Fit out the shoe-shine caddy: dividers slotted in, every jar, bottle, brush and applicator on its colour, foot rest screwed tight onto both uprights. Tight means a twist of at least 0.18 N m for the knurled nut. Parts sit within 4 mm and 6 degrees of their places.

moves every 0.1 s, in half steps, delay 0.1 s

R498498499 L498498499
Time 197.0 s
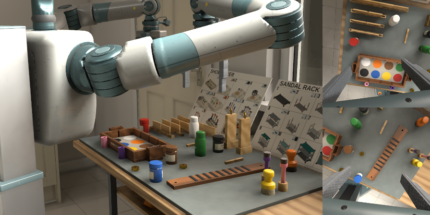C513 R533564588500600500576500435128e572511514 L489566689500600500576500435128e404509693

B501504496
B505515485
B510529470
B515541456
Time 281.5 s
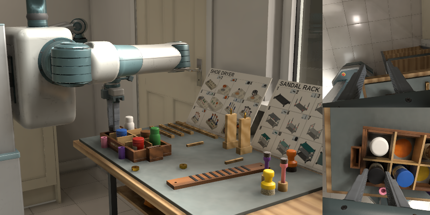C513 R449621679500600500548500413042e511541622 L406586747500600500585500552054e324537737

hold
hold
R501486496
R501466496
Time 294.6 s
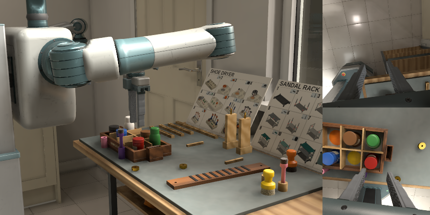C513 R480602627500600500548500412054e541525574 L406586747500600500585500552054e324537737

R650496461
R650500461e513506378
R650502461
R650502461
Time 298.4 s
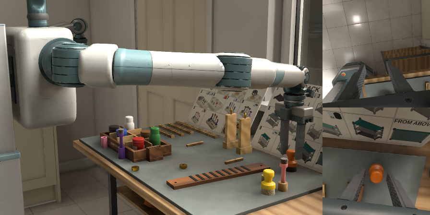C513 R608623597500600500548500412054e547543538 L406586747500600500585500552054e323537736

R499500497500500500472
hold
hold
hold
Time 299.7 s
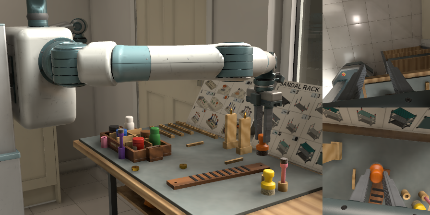C513 R583612611501600500548499412031e547536534 L406586747500600500585500552054e323537736

R368468572
R368468572
R367470571
R367472571e498480563
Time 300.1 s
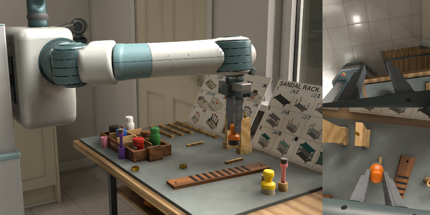C513 R560607624501600500548499412031e547533539 L406586747500600500585500552054e323537736

R368474572
R368474572
R368476572
R368478572
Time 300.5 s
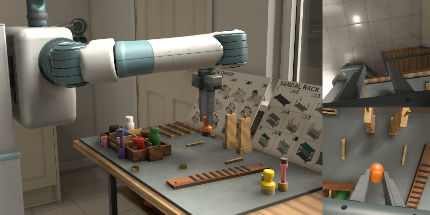C513 R537603637501600500548499412031e546529551 L406586747500600500585500552054e323537736

R368480572
R368482572e473480607
R368484572
R367486571
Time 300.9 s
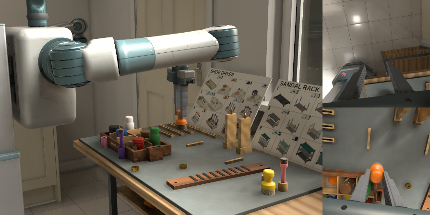C513 R514599650500600500548499412031e543526568 L406586747500600500585500552054e323537736

R367492571
R368498572
R369504570
R380516563
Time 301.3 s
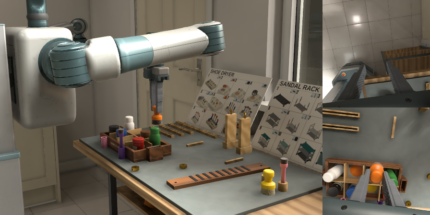C513 R491598664500600499548499412031e535524588 L406586747500600500585500552054e323537737

R400530553
R431540536
R462542519
R485532506
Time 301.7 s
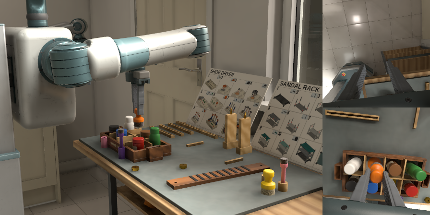C513 R475604673500600499548499412031e526527605 L406586747500600500585500552054e324537737

R496518499
hold
hold
hold
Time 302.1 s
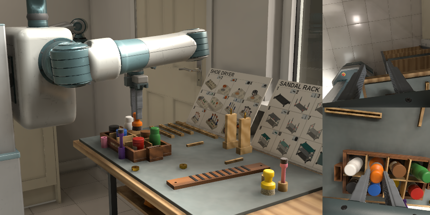C513 R474608673500600500548500412031e525530606 L406586747500600500585500552054e324537737

hold
R501498496
R502498494
hold
hold
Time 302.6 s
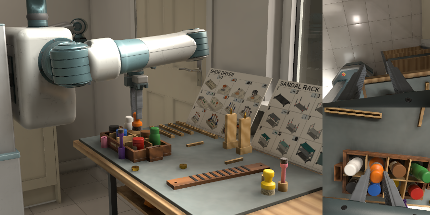C513 R474608673500600500548500412031e525530606 L406586747500600500585500552054e324537737

hold
R499516497
R499536497
R499554497
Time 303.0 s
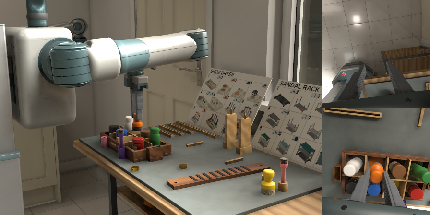C513 R474609673500600500548500412031e525530606 L406586747500600500585500552054e324537737

R501558498
R499550497
R499536497503500499500
R499518497
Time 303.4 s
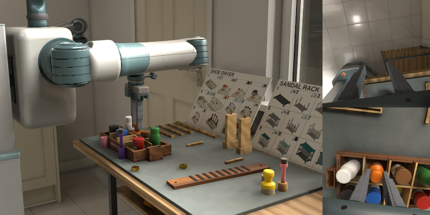C513 R474619673500600500548500412031e525537607 L406586747500600500585500552054e324537737

hold
hold
hold
R499498497500500500523
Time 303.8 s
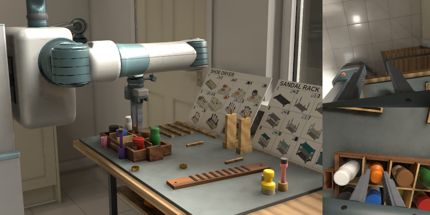C513 R474620673501600501548500412031e525538607 L406586747500600500585500552054e324537737

hold
hold
hold
R499494497
R499472497
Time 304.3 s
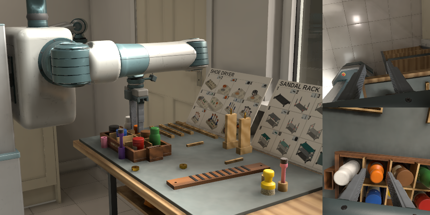C513 R474620673501600500548500412054e525538607 L406586747500600500585500552054e324537737

R502448494
R518432479e513454481
R536432455e530454455
R563442424e550458420
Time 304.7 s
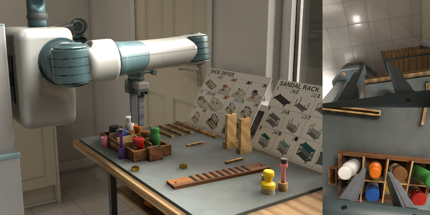C513 R475612671501600500548500412054e526534605 L406586747500600500585500552054e324537737

R582456399e561468392
R598468383
R599476379
R602484378
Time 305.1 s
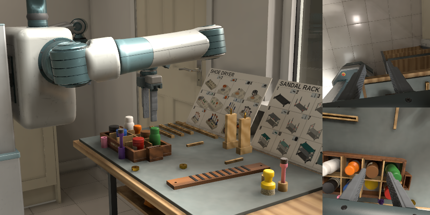C513 R490605655500600501548501412054e536527588 L406586747500600500585500552054e324537737

R602488378
R602494376
R601496375e523500348
R600500377e513498348
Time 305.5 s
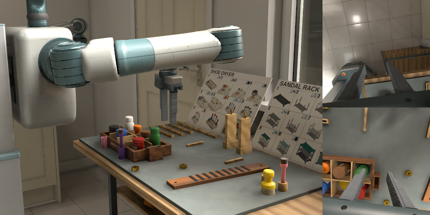C513 R508603633500600501548501412054e545527560 L406586747500600500585500552054e323537736

R602500378
R602502378
R602502378
R600506377498500499500e479510367
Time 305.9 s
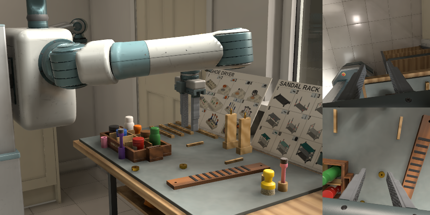C513 R526603612500600501548501412054e546527532 L406586747500600500585500552054e323538737

R600508377
R602508378
R603510376
R602512378
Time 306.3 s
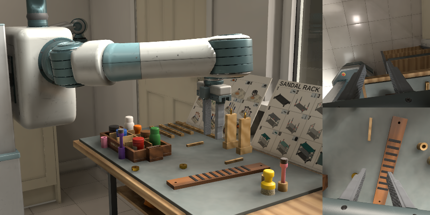C513 R544605591500600501548501413054e542530508 L406586747500600500585500552054e323537736

R600514377e461510413
R601516380
R599516379
R595520386
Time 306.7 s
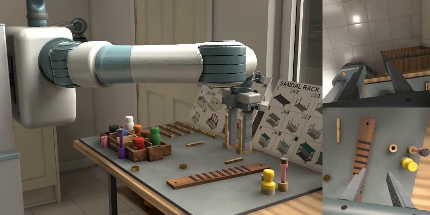C513 R562607570500600501548501413054e534532491 L406586746500600500585500552054e323537736

R585522398
R566524421
R546522444
R525514470
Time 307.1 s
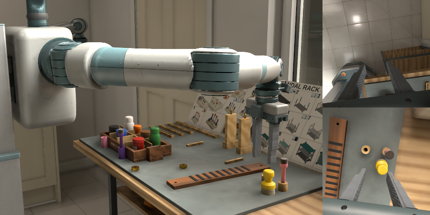C513 R576612553499600501548501413054e530535482 L406586746500600500585500552054e323537736

R509506486
hold
hold
hold
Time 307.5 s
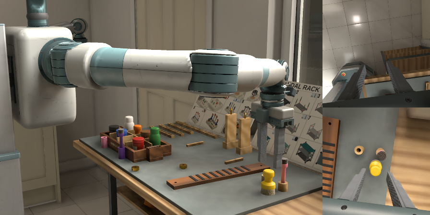C513 R578613550500600500548500412054e529536481 L406586746500600500585500552054e323537737

hold
hold
R497498501
R497498503
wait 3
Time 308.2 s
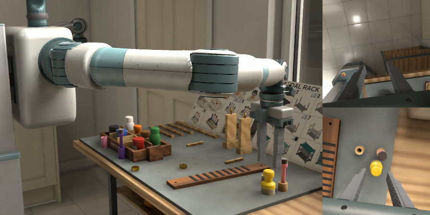C513 R578613551500600500548500412054e529536482 L406586746500600500585500552054e323537737

R498522499
R498544499e508510509
R498556499e511512512
R500550500500500500500
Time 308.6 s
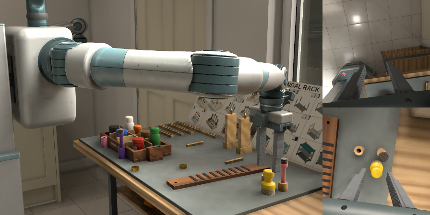C513 R578618551500600500548500412054e529537482 L406586746500600500585500552054e323537736

R499534497
hold
hold
hold
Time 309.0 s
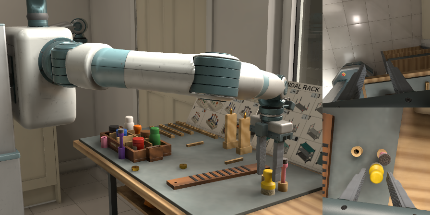C513 R578624551500600500548500412054e530538483 L406586746500600500585500552054e323537736

R498498499500500500472
hold
hold
hold
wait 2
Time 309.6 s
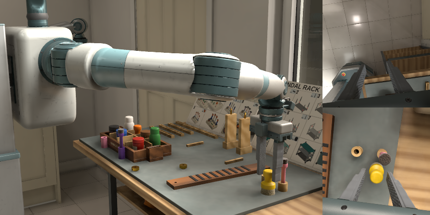C513 R578624551500600500548500412053e530538483 L406586746500600500585500552054e323537737

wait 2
R498496499
R489482507
R477466520
R447454544
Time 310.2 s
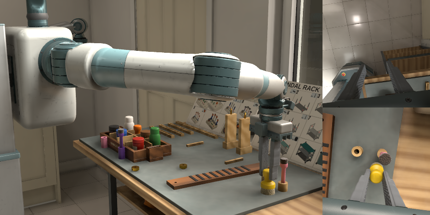C513 R578623551500600500548500412031e530538483 L406586746500600500585500552054e323537737

R420450568
R399450589e518480529
R389452598e527478547
R384458601e532480557
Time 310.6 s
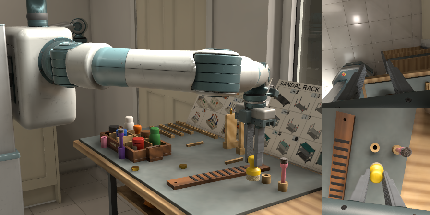C513 R566615562501600500548499412031e531536485 L406585746500600500585500552054e323537737

R382462600e535482566
R382462600e537480578
R382464600e539476591
R382466600
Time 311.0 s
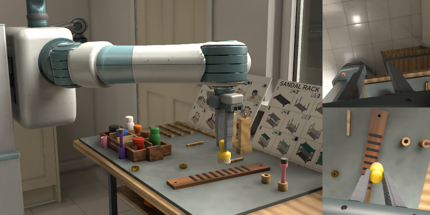C513 R546608580501600500548499412031e537532496 L406586747500600500585500552054e324537737

R382470602
R382472602
R382474602e528476642
R384474602e521470646
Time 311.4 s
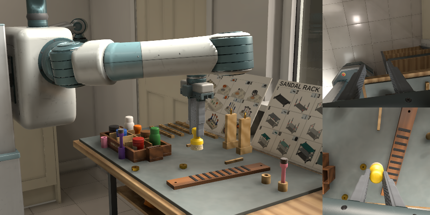C513 R526603598501600499548499412031e544528515 L406586747500600500585500552054e323537737

R382476602e511470657
R382480602e501476663
R382484600e492482664
R382488600e481488664
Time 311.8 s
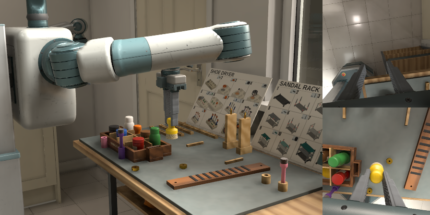C513 R505599616501600499548499412031e546523543 L406586747500600500585500552054e323537737

R382492600e468490664
R382502602e455496666
R385512599e447504657
R397526588e448518637
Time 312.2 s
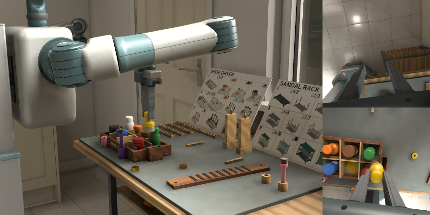C513 R485598634500600499548499412031e541520573 L406586747500600500585500552054e323537737

R415540571e453532611
R446548543e468536571
R473544518
R492528504
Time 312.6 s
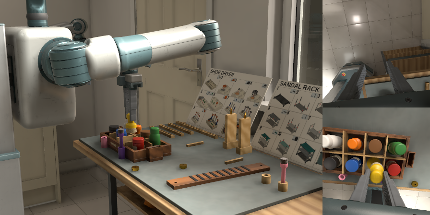C513 R469604648500600499548499412031e532524594 L406586747500600500585500552054e324537737

hold
hold
hold
hold
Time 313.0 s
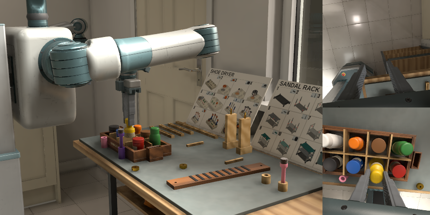C513 R468608649500600500548500412031e532527595 L406586747500600500585500552054e324537737

hold
R501498496
R502498494
hold
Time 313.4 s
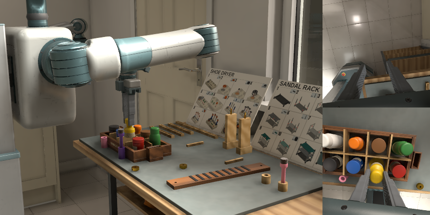C513 R468608649500600500548500412031e532527595 L406586747500600500585500552054e324537737

hold
hold
R499518497
R498538499
R499556497
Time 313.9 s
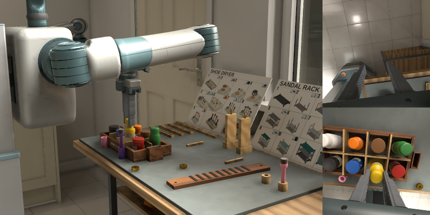C513 R468608649500600500548500412031e532527595 L406586747500600500585500552054e324537737

R498558499
R499550497
R497536497
R499520497
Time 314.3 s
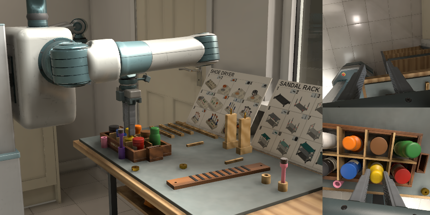C513 R468618649500600500548500412031e532534596 L406586747500600500585500552054e324537737

hold
hold
hold
R501500498500500500512
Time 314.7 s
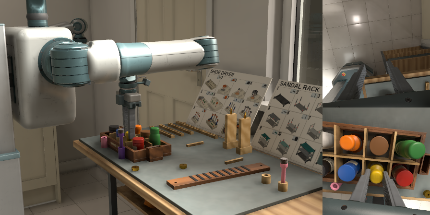C513 R468621649500600500548500412031e532536596 L406586747500600500585500552054e324537737

R501498498
hold
hold
R499484497
